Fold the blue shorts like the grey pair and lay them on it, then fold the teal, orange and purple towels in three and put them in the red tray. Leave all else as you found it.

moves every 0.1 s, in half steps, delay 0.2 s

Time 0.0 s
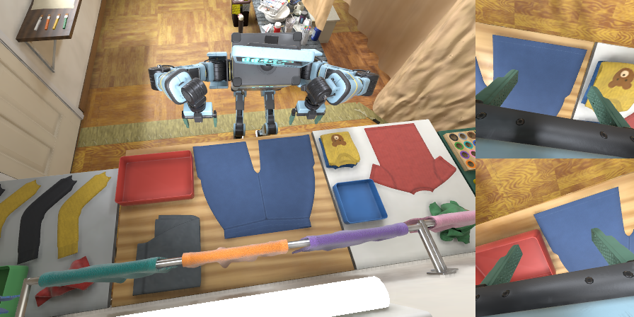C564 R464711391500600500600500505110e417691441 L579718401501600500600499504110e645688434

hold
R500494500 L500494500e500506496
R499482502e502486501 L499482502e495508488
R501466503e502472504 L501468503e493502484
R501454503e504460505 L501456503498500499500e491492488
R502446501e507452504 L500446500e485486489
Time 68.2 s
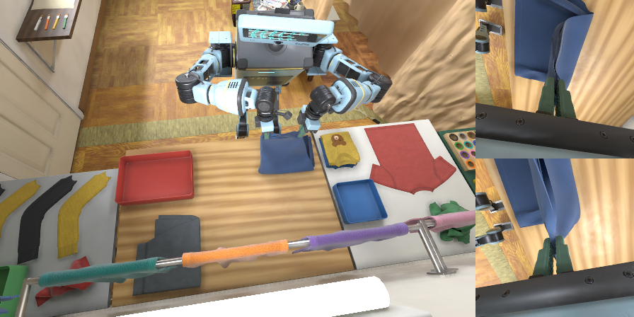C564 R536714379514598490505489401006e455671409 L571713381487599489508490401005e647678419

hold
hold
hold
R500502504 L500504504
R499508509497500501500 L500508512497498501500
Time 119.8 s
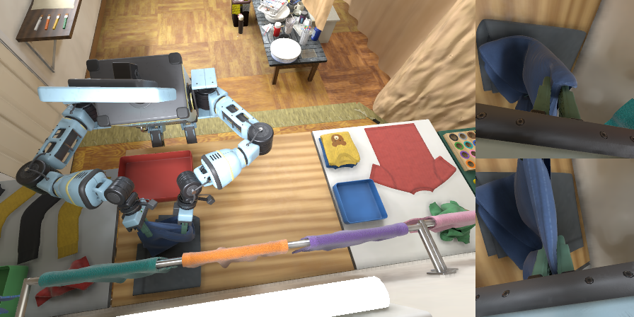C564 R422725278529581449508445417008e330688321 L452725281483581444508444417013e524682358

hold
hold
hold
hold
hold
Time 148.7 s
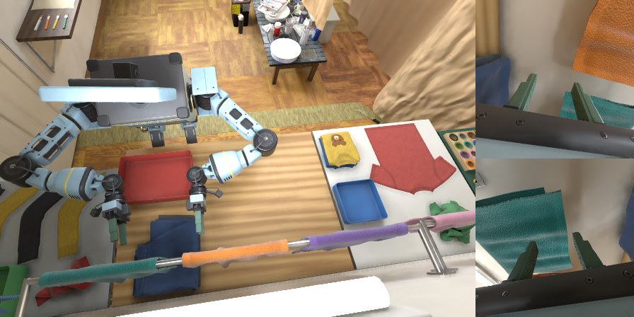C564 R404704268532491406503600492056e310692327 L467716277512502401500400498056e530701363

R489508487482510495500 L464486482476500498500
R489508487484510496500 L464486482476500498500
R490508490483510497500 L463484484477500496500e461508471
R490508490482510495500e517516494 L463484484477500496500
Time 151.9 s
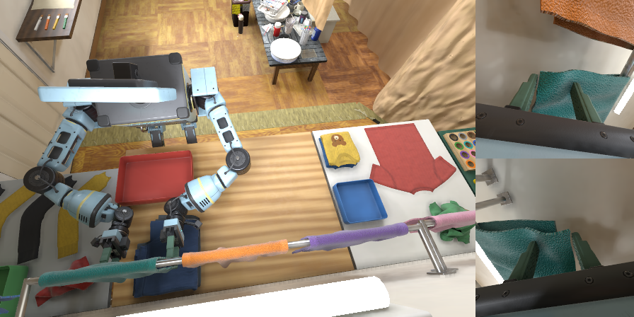C564 R401700243514456411506590457053e325700322 L450697252514456411493410543053e504705345

hold
hold
hold
hold
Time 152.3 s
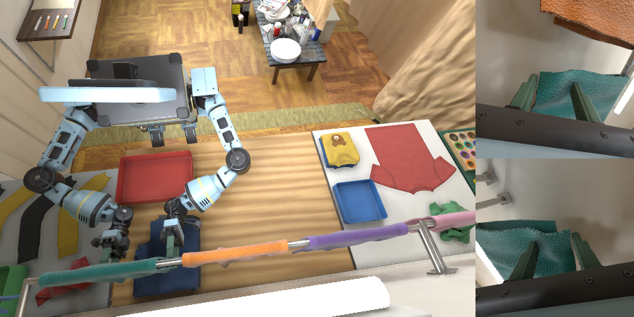C564 R401700243514456411506590457053e325700322 L450697252514456411493410543053e504705345

hold
hold
hold
hold
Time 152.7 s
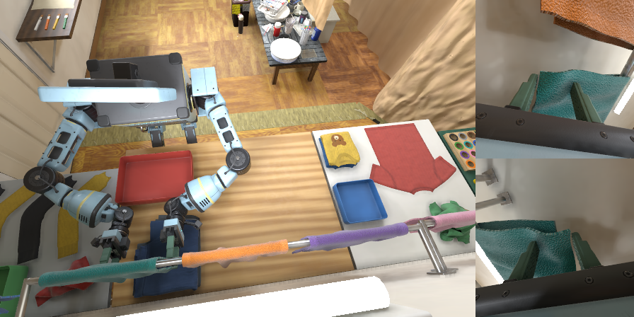C564 R401700243514456411506590457053e325700322 L450697252514456411493410543053e504705345

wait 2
R498500503 L499500502e500492500
R499502506500500500490 L500502504500500500490
R499504506500500500490 L499504506500500500490
R499506506500500500490 L499508506500500500495
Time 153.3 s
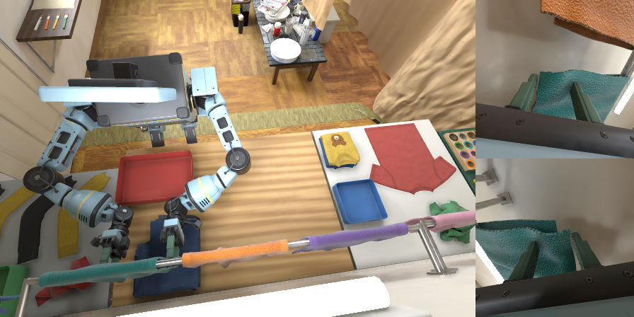C564 R400699244514456411506590457053e325700322 L450697253514456411493410544052e504705345

R499504506 L499506506
R500506504500500500495 L499506506500500500490
R498506503 L500506504500500500490
R499508502500500500490 L499506502500500500496
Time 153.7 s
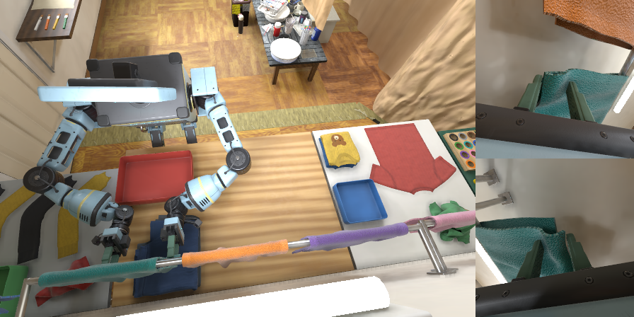C564 R400701245514456411506590457033e324700322 L449698254514456411493410543033e504705345

R500506500500500500490 L500506500
R501506498500500500496 L500506500500500500490
R501506498 L501506498500500500490
R501506498500500500493 L500506496500500500497
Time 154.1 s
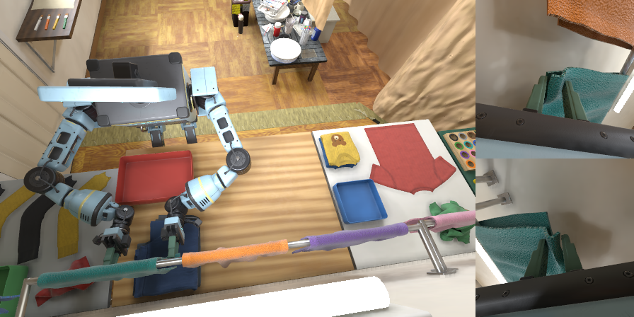C564 R400702246514456411506590457022e324701322 L449700254514456411493410543019e504706345

R500506496 L500506496
R500506496500500500494 L499506497500500500493
R500506496500500500494 L501506498500500500493
R502508497 L502506497500500500494
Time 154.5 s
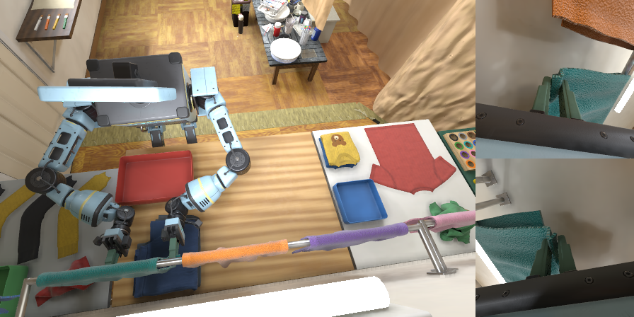C564 R400703245514456411506590457006e325702322 L449701254514456411493410544012e504707345

L502504497500500500494
R500502500 L498502499500500500494
R498500499500500500490
L500500500
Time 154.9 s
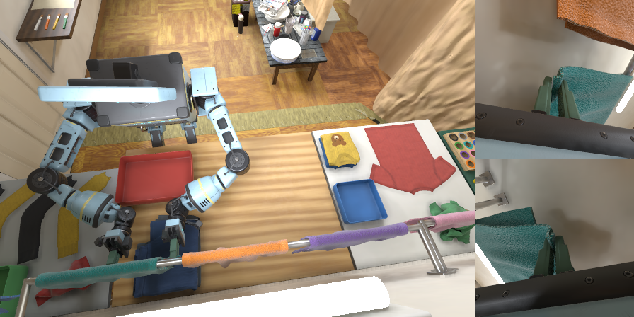C564 R400704244514456411506590457006e325703322 L450702253514456411493410544012e504707345

R500500500
hold
hold
hold
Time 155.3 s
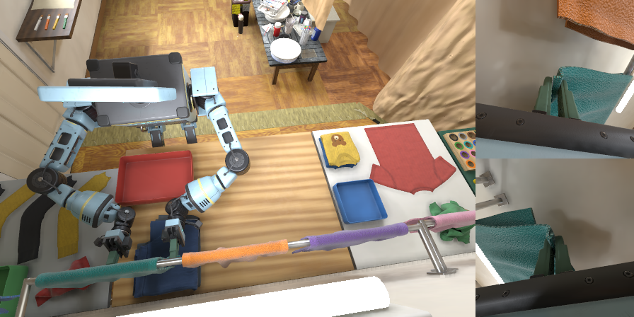C564 R400704244514456411506590457005e325703322 L449702253514456411493410543011e503707345

hold
hold
hold
R498496511502500501500 L499498509502500501500
R497492521504500500500 L498494520504500500500
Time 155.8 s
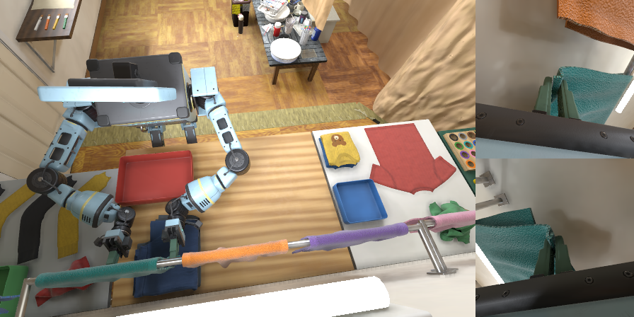C564 R400704244514456411506590457005e325703322 L449702253514456411493410543011e504707345

R494486534506500501500 L496486530506500501500
R493482540506500501500e476480505 L494482538506500501500e519482506
R491476548509500501500e473476507 L493478544508500502500
R491468552509500501500e470470508 L493472549511500502500
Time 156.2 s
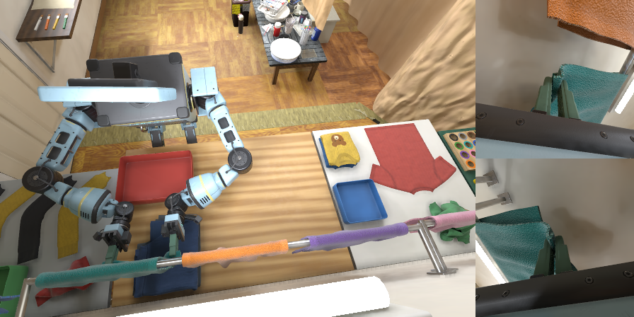C564 R399702250514460410506591460005e322702323 L449700258514459410494409540011e506706346

R492458553511500502500 L494460550511500502500
R492450551512500503500 L494454550511500502500
R491436548511500502500 L495442548511500502500
R490432545511500502500 L495438545511500502500e512458507
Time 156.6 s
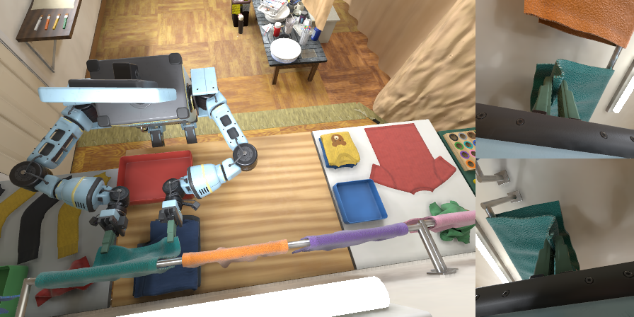C564 R398695261515467407505594467005e316696324 L448693268514466407495406533011e511702348

R491428541511500502500 L498430540509500501500e508452507
R492424534509500501500 L499426534508500502500e506454506
R493424524509500501500 L499426525510500503500e506454506
R496422516511500502500 L497426517509500501500e500452504
